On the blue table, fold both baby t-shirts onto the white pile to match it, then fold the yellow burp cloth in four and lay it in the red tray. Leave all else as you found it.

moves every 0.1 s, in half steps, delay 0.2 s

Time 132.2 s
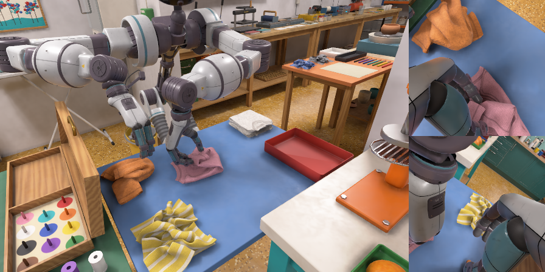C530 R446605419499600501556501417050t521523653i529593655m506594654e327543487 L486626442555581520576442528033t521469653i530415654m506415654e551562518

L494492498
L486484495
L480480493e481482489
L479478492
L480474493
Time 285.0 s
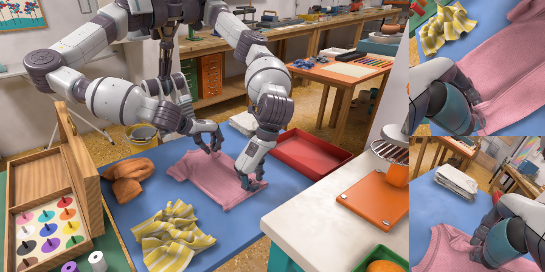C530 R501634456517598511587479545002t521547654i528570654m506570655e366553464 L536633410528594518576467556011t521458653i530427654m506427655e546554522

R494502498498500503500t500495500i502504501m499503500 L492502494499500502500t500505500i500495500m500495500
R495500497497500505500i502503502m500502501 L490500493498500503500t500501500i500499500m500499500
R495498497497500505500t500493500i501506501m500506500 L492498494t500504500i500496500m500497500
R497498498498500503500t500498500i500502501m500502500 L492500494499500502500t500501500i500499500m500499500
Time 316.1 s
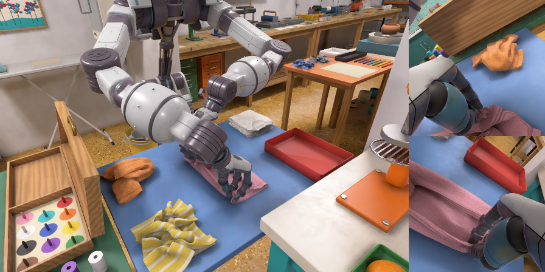C530 R517637399491599494585511552000t521553651i533567655m505566653e418552453 L484626443492600495572510569000t516445650i526430655m505430654e579570551

Lt509474488m501512494
hold
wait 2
R503498502499500504500 L508502506497504500500
R505496506498500506500 L515502510495510504500
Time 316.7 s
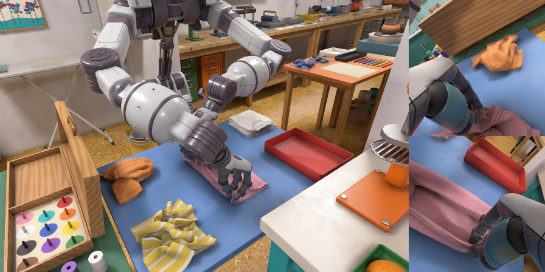C530 R517637399491599494585511552000t521553651i533567655m505566653e418552453 L484626443492600495572510569000t516445650i526430655m505430654e579570551

R509494509494500508500 L521504515494514505500
R509496509493500510500 L526506516493516507500
R510496507495500511500 L527510517493516507500
R510500507495500511500 L527512517493516507500
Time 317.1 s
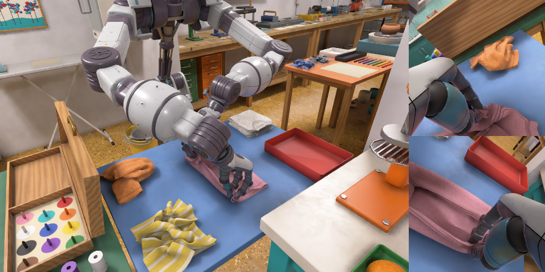C530 R518636400488599492584515552000t521554651i533567655m505566653e419551453 L486626445489599492576513564000t516445650i526430655m505430654e581571554

R511500508494500508500 L526514516493516507500
R510500507495498507500 L522516513495514507500
R507500505497500508500 L519516511497510505500i503525489
R505500503497500505500e511488498 L513512509495508504500
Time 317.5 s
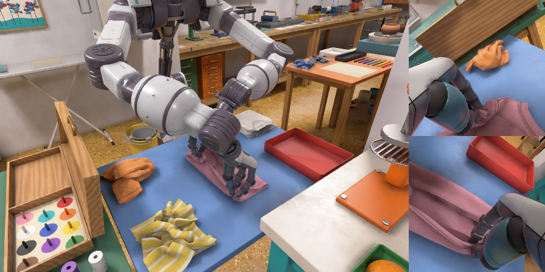C530 R520636401481597487583523551000t521554651i533567655m505566653e421549453 L491628448483598488582521554000t516445650i526430655m505430654e584575561

R503500502 L508508506
hold
R500502500i496477489
L498502499
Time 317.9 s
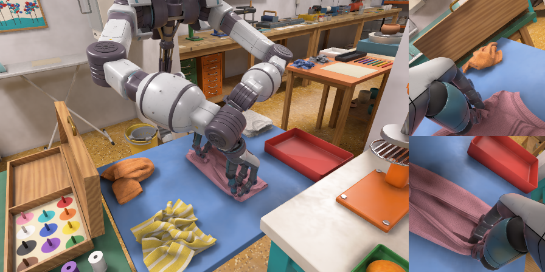C530 R521635402477596485582527551000t521554651i533567655m505566653e423547453 L494631450480597486584524548000t519446650i530431655m505431654e585578565

hold
hold
hold
R502500501502500497500t506526488i498479490m502492496 L502502501503500495500t506476489i498521490m501510495
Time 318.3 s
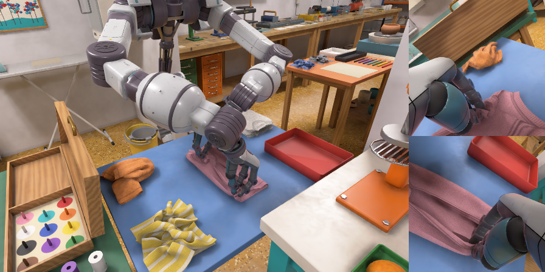C530 R521636402477596485582527551000t520554651i531568655m505566653e423547453 L494631450480597486584524548000t519446650i531431655m505431654e585579565

R504502501505500493500t504513495i498488495m501496498 L503504502506500492500t505489496i499512495m501505498
R504504501506500492500t502496501i500500499m501504501 L503502502509500491500t503505502i500501499m501499500e503476482
R505504503506500492500t502493502i501501500 L506502502507502490500t504509503i502498500m501498501
R507502505506500492500t503488503i501504500m500507501 L506500502508502489500t503513503i500495500m500495500
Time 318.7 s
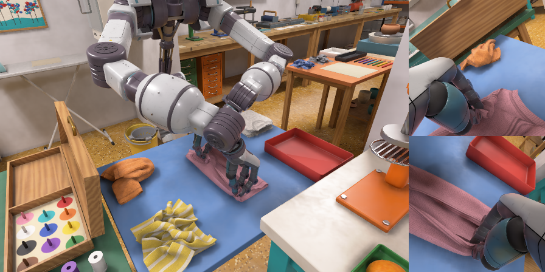C530 R521636402480597487583524551000t519553651i529569655m505567654e423548453 L495632451484598489585520549000t518446650i529431655m505431654e585577563

R507500505506500492500t502491502i500502500m500504500 L507502505508500489500t502509502i500497500m500497500
R508498503506500492500t501492501i500505500m500505500 L507498505507500490500t501507501i500495500m500496500
R508498503506500492500t500499500i500501500m500501500 L508500506507502490500t500501500i500499500m500499500
R508500506507500490500t500498499i500504500m500503500 L509498504507502490500t500502499i500496500m500496500
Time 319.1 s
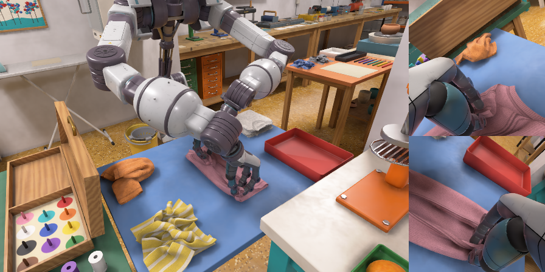C530 R523636403485599491584517552008t522543654i530572655m506573654e423550453 L496632451490599494586511549010t522457653i530427655m506427654e585572560

R507502505505500489500t500500499i500501500m500501500 L511500505507502490500t499500500i500499500m500499500
R507500505505500489500t500496500i500505500m500504500 L513500506507502490500t500504500i500496500m500496500
R508498506506500492500t500499500i500502500m500502500 L514498508508504489500t500502500i500498500m500498500
R508498506506500492500t500496500i500504500m500505500 L514498508508504489500t500504500i500496500m500496500
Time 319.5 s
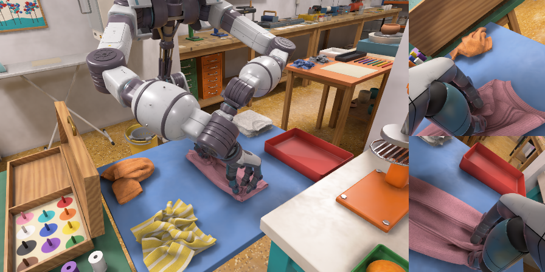C530 R525636404493600496585508553014t522540653i530575655m506575654e422552454 L499632453498600499588502548016t521460653i530424655m506424654e585569557

R510500507507500490500t500499500i500501500m500502500 L515500510507502490500t500501500i500499500m500499500
R510500507507500490500t500496500i500503500m500503500 L516500509507502490500t500503500i500497500m500497500
R511496505507500490500t500498500m500501500 L519498508507504490500t500501500i500499500m500499500
R511496505507500490500t500497500i500503500m500503500 L520496509507504490500t500503500i500497500m500497500
